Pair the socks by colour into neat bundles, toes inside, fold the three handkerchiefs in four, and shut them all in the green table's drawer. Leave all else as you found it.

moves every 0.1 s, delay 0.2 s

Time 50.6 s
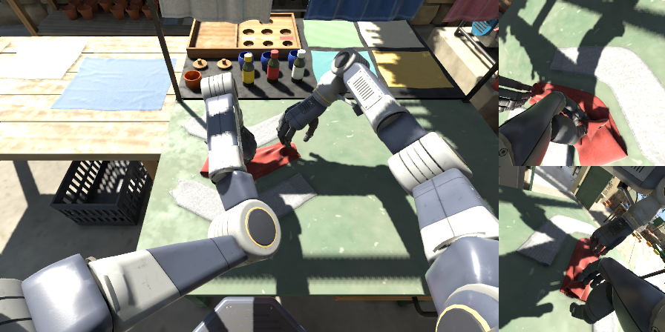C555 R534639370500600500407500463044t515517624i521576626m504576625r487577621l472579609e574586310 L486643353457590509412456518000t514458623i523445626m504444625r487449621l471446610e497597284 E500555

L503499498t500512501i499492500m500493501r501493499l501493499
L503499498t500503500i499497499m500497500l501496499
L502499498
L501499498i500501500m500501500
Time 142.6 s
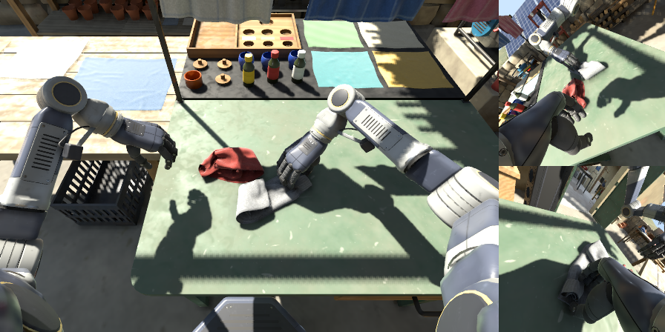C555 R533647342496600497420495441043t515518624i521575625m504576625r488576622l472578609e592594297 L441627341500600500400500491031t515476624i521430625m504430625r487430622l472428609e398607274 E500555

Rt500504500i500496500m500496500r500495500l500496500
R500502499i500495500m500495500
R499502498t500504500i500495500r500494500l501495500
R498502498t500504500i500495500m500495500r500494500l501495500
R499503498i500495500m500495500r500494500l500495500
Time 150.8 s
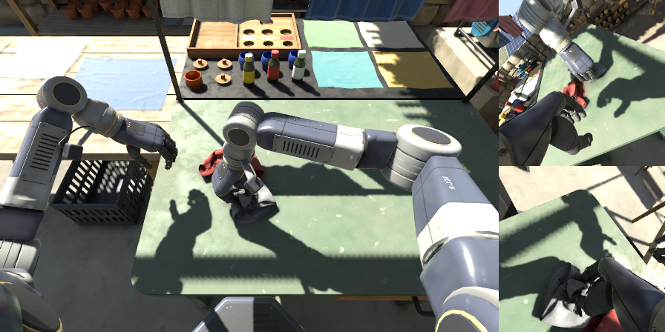C555 R495641326543590511413544478022t515528624i522564625m504566625r488565622l472570610e570583313 L441627341500600500400500491031t515476624i521430625m504430625r487430622l472428609e397606274 E500555

Rt499500500
R500499499t500505500i500506500r500499500l500498500
Rt500510499i501498501m500498500
Rt501517496i501492500m500495499
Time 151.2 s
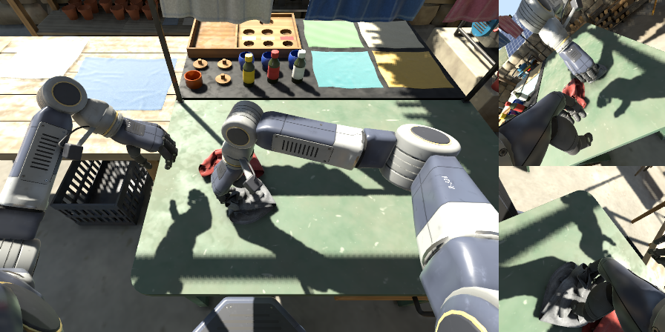C555 R494641326543590511413544478036t515523624i519575624m504572625r487569621l472571610e570583313 L441627341500600500400500491031t515476624i521430625m504430625r487430622l472428609e397606274 E500555

Rt502522494i501488499m500493499
Rt501515496m500495499r500499500l501499500
Rt500504499i500496499r500497500l501497500
Rt499496502i500500501r500496500l500496500
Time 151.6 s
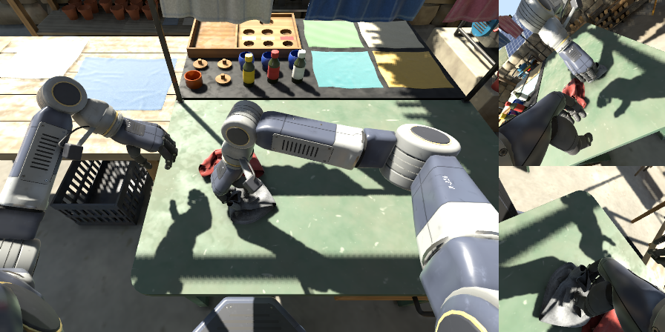C555 R494640326543590511413544478011t517541620i521566624m504567624r487568621l472570610e569583313 L441627341500600500400500491031t515476624i521430625m504430625r487430622l472428609e397606274 E500555

Rt499494503i500502501
Rt499494503m500500501r500498500
R502500500t500495502r500498500l500498500
Rm500499501r500498500
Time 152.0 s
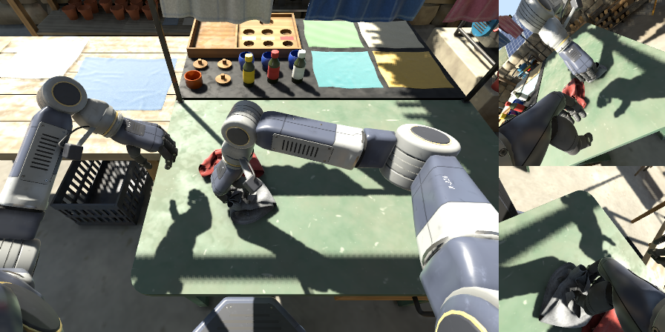C555 R494640326543590511413544478013t515538623i521565625m504565624r487564621l472566610e570583313 L441627341500600500400500491031t515476624i521430625m504430625r487430622l472428609e397606274 E500555

Rt500498500r500498500l500498500
Rt500498501i500501501
hold
Rt500498501
R501499499500500502500t500499500m500499500r500499500l500499500
R501499499500501503500r500498500l500498500
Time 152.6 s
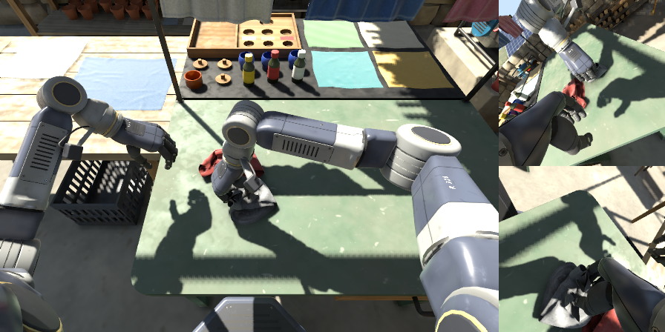C555 R495641326543590511413544478017t515534624i521566625m504565625r487561621l472563610e570583313 L441627341500600500400500491031t515476624i521430625m504430625r487430622l472428609e397606274 E500555

R501499499499501503500
R500499499499500504500
R500499499499500505500
R500499499499501505500
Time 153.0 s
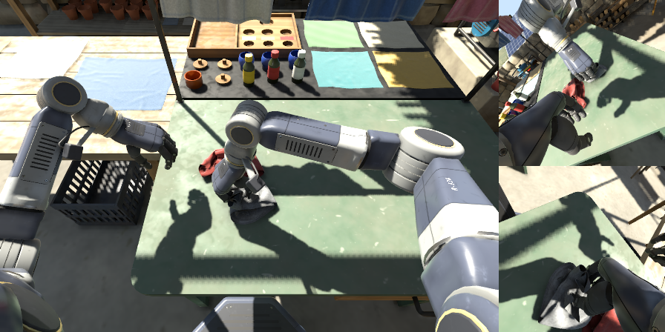C555 R494640326539592509411540478017t515533624i521566625m504564625r488560621l472562610e572585311 L441627341500600500400500491031t515476624i521430625m504430625r487430622l472428609e397606274 E500555

R500499499499501504500
R500499499499500505500
R499498499499500506500
R499498499499501506500
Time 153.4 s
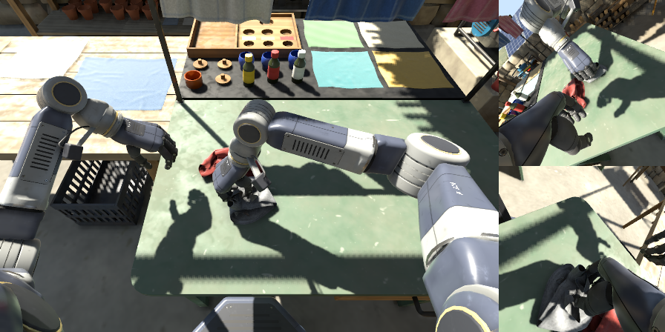C555 R494640326533594508409534478017t515533624i521566625m504564625r488559621l472561610e574586310 L441627341500600500400500491031t515476624i521430625m504430625r487430622l472428609e397606274 E500555

R499499499499501505500
R499499499499501506500
R499499499499501506500
R499499499498500506500
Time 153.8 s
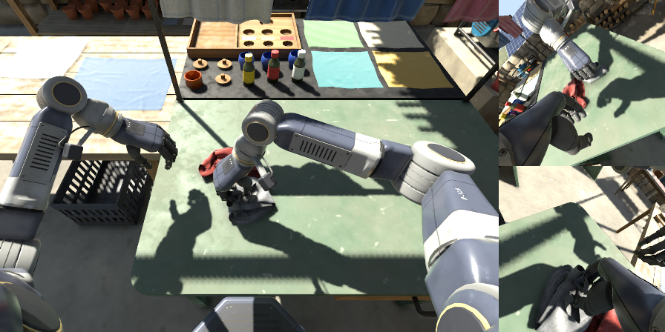C555 R493640326525597506406526479017t515533624i521566625m504564625r488559621l472561610e577589308 L441627341500600500400500491031t515476624i521430625m504430625r487430622l472428609e397606274 E500555

R498499499498500507500
R498499499499501507500e507506494
R498499498499501507500
R498499499498501508500
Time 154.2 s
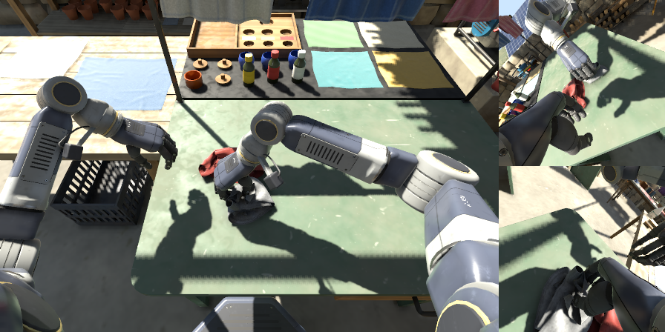C555 R491639326514599503403514479017t515533624i521566626m504564625r488559621l472561610e580593304 L441627341500600500400500491031t515476624i521430625m504430625r487430622l472428609e397606274 E500555

R498499499498501509500
R498500499499501509500
R497499498499501509500
R496499498498501508500
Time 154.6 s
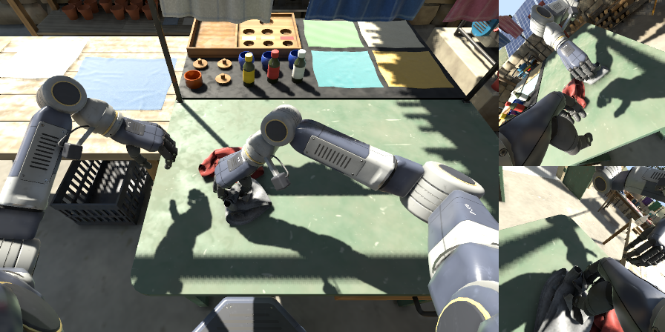C555 R490639326502600500402502480017t515533624i521566626m504564625r488559621l472561610e583598300 L441627341500600500400500491031t515476624i521430625m504430625r487430622l472428609e397606274 E500555

R495500498498501507500
R495500499499501506500
R495499499500501504500
R493497499500501503500
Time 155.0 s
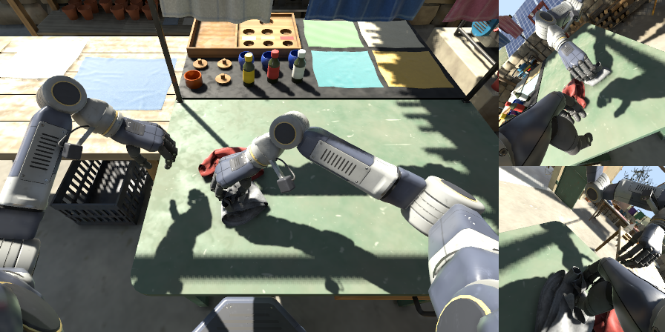C555 R487639325490599498402490482017t515533624i521566626m504564625r488559621l472561610e583602296 L441627341500600500400500491031t515476624i521430625m504430625r487430622l472428609e397606274 E500555

R490495498
R490492498
R493488498e496490510
R496487499500500499500e497489510
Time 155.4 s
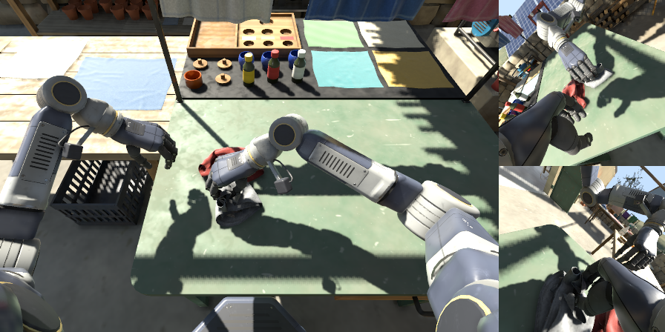C555 R484638325486599498402486483017t515533624i521566626m504564625r488559621l472561610e582603297 L441627341500600500400500491031t515476624i521430625m504430625r487430622l472428609e397606274 E500555

R499488500500500498500
R500489500501500497500
R501490501501500496500t500491500i500503500m500506500r500510500l500510500
R502491502501500495500
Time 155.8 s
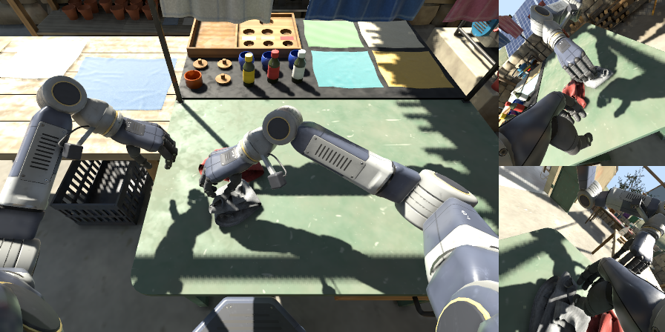C555 R482632325489599498402489483017t515533624i521566626m504564625r488559621l472561610e580598301 L441627341500600500400500491031t515476624i521430625m504430625r487430622l472428609e397606274 E500555

R502492502501500495500r500509500l501508500
R503493502501500495500l501503500
R504495502501500496500
R503496501500500497500
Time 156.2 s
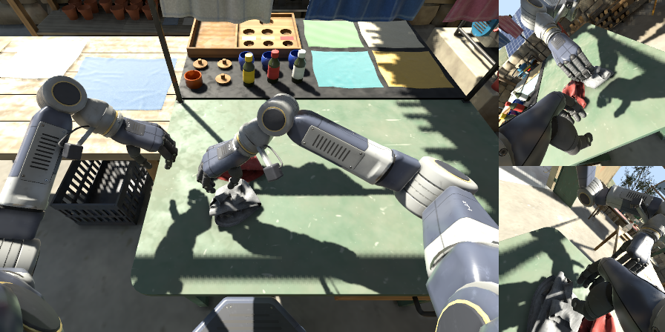C555 R482629326495600499402495483029t515525624i521569626m504569625r487569621l472571610e579594304 L441627341500600500400500491031t515476624i521430625m504430625r487430622l472428609e397606274 E500555

R502498500500500498500
R501499499
hold
hold
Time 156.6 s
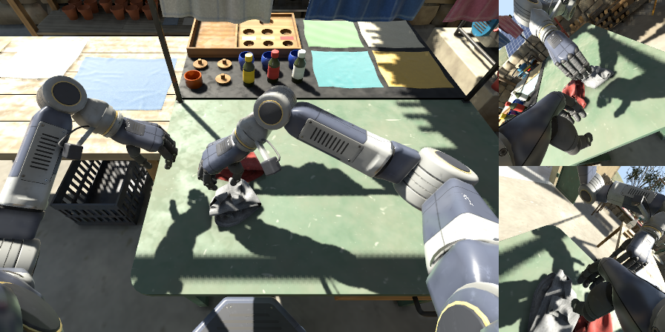C555 R483628327500600500402500483031t515524624i521569626m504569625r487570621l473571610e578591306 L441627341500600500400500491031t515476624i521430625m504430625r487430622l472428609e397606274 E500555

R509496501
R517493502500501500500
R523492503500502500500
R527492504500502500500e519498491
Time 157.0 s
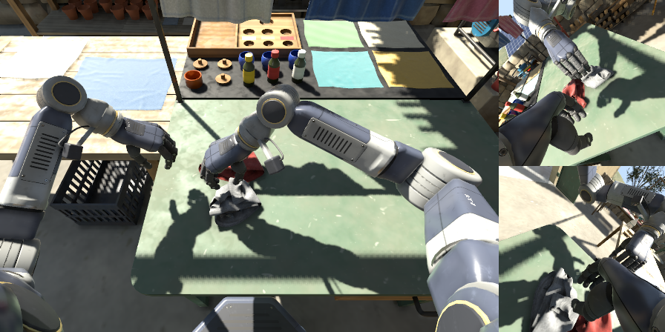C555 R487626328501600500401500483031t515524624i521569626m504570625r487570621l473571610e581591305 L441627341500600500400500491031t515476624i521430625m504430625r487430622l472428609e397606274 E500555

R531494505500502500500e522497489
R534497506500503500500e522500486
R536499506500504500500e522503483
R538500506500504500500e521503481
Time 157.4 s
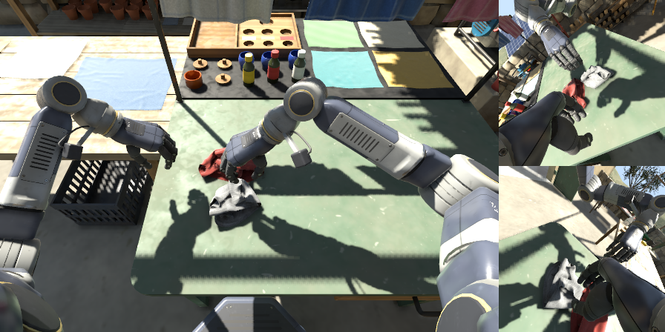C555 R498624330500600500401500487031t515524624i521569626m504570625r487570621l473571610e588591302 L441627341500600500400500491031t515476624i521430625m504430625r487430622l472428609e397606274 E500555

R539500506500504500500e520502481
R539500506500504500500e519502481
R539501506500505500500e518502480
R539502506500505499500e516501480
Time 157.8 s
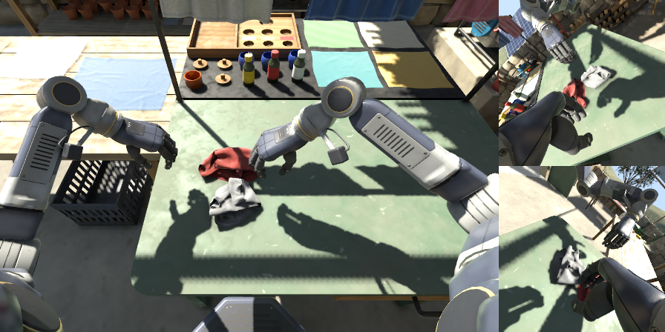C555 R517624334500600500400500494031t515524624i521569626m504570625r487570621l473571610e600592291 L441627341500600500400500491031t515476624i521430625m504430625r487430622l472428609e397606274 E500555

R537503505500505499500e513501482
R535504505500505500500e512502482
R533504504500505500500
R530504504500505499500
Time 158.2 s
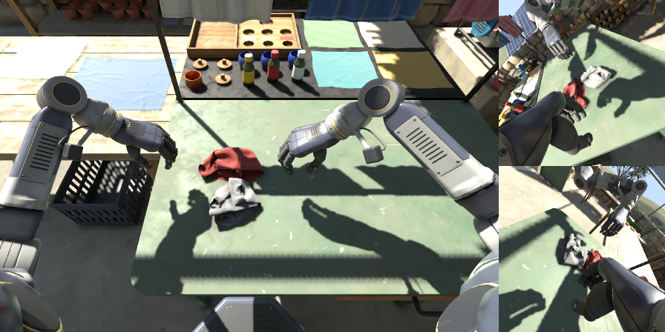C555 R534625336500600500400500502031t515524624i521569626m504570625r487570621l473571610e606593281 L441627341500600500400500491031t515476624i521430625m504430625r487430622l472428609e397606274 E500555

R525504504500504499500
R520503502500503500500
R511502501
hold
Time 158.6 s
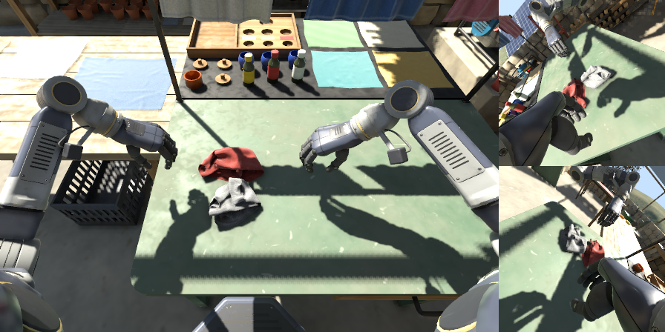C555 R544627338500600500400500508031t515524624i521569626m504570625r487570621l473571610e609594277 L441627341500600500400500491031t515476624i521430625m504430625r487430622l472428609e397606274 E500555

hold
hold
R500499499
hold
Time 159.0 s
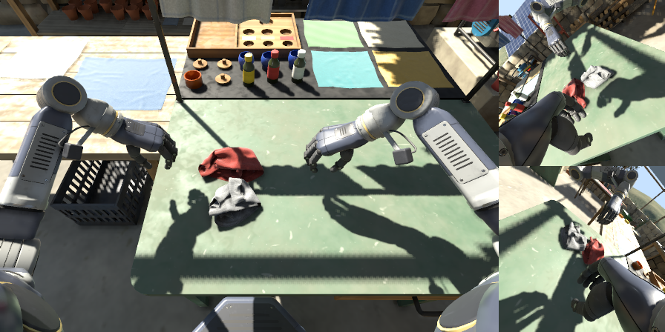C555 R546628339500600500400500508031t515524624i521569626m504570625r487570621l473571610e609595275 L441627341500600500400500491031t515476624i521430625m504430625r487430622l472428609e397606274 E500555

hold
R499499499
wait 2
R500499499
hold
L501499498t500508500i500492500m500492500r500491500l500491500
L504499497500500499500t500517500i500483500m500484500r501488500l500482500
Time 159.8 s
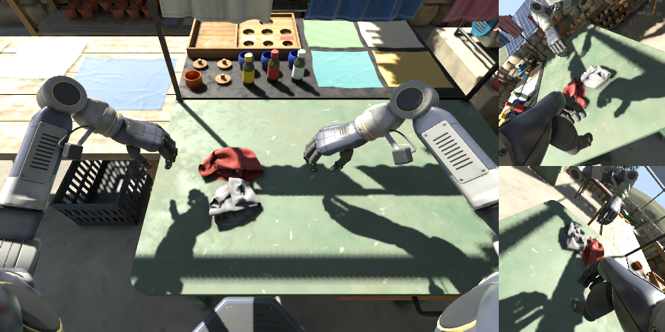C555 R546627339500600500400500508031t515524624i521569626m504570625r487570621l473571610e609595275 L441627341500600500400500491031t515476624i521430625m504430625r487430622l472428609e397606274 E500555

L507498496t500524500i500476500m500476500r501481500l500478497
L508497496500500499500t500525500i500477501m500478501r500476500l500479494
L509497496500500498500t500519499i500480499m500479500r500475499l501488495
L509497495t500513498
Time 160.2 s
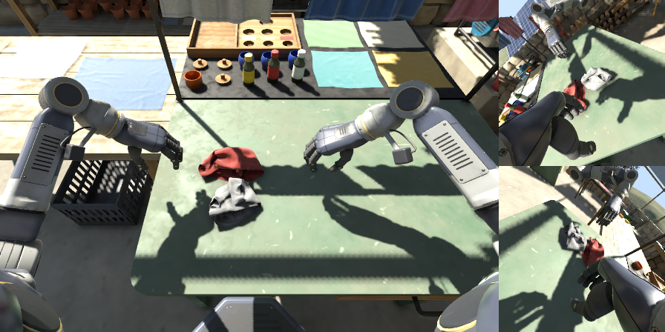C555 R546627338500600500400500508031t515524624i521569626m504570625r487570621l473571610e609595275 L443627340502600500400502491078t515499625i521406626m504407626r488410623l473406608e398607274 E500555

L510498494500499498500l499494497
L511498494500499498500i500497499m500497499l499496498
L512498495500499498500
L512498495501500498500
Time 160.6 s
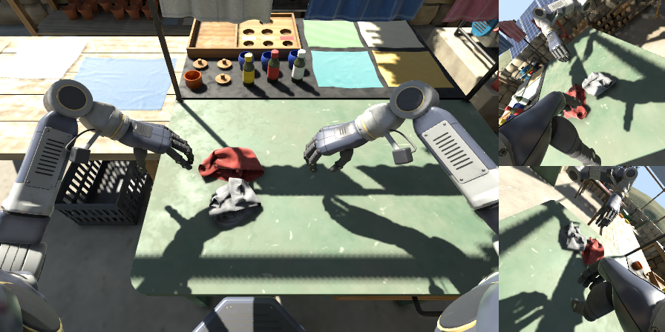C555 R546627338500600500400500508031t515524624i521569626m504570625r487570621l473571610e609595275 L447626338504600500401504490096t515512623i521397625m504395626r488393621l472397603e399608273 E500555

L513498494501500498500
L513498494500499498500
L514498494500499498500
L514498494500499497500
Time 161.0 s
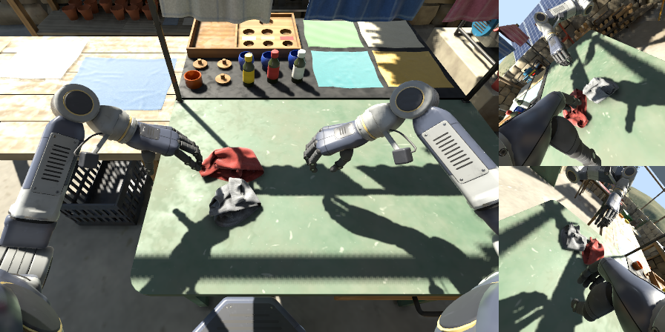C555 R546627339500600500400500508031t515524624i521569626m504570625r487570621l473571610e609595275 L454625336507600501401507489096t515512623i521394624m504393625r488393621l472396602e401611272 E500555

L515499494500500497500
L515499494500500497500
L515499494
L515499495501499498500e503503498
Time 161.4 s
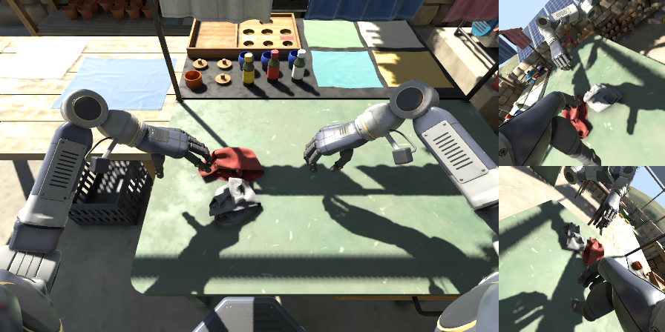C555 R546627339500600500400500508031t515524624i521569626m504570625r487570621l473571610e609595275 L461625333512599500401511488096t515512623i521394624m504393625r488393621l472396602e403613271 E500555

L515500495501499497500e503504498
L516500495501499497500e505505498
L518500495500500497500
L518501495500500497500
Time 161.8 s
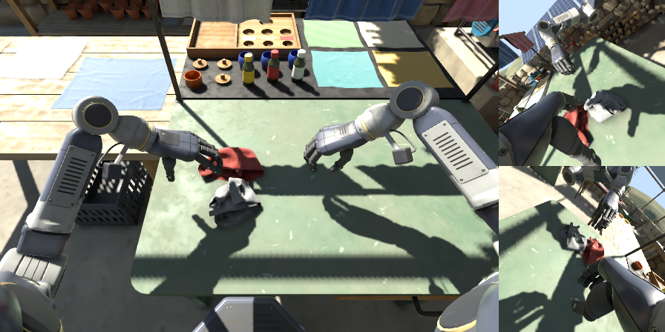C555 R546627339500600500400500508031t515524624i521569626m504570625r487570621l473571610e609594276 L467624332515599501402515487096t515512623i521394624m504393625r488393621l472396602e405614271 E500555

L518502495501499496500
L518502495501499496500
L518502495
L516502495500500498500
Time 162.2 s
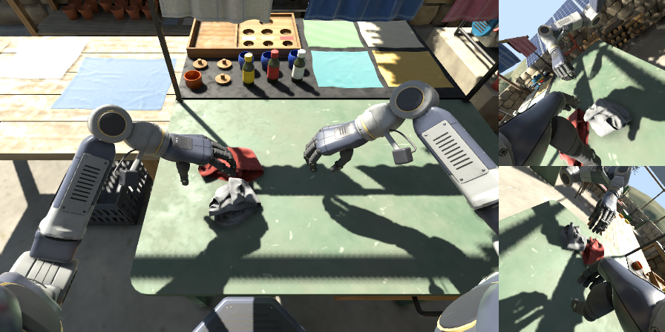C555 R546627339500600500400500508031t515524624i521569626m504570625r487570621l473571610e609595275 L476625330520598502403520486096t515512623i521394624m504393625r488393621l472396602e409618269 E500555

L514503496500500497500
L512504497501500498500
L509503497501500498500
L507503497
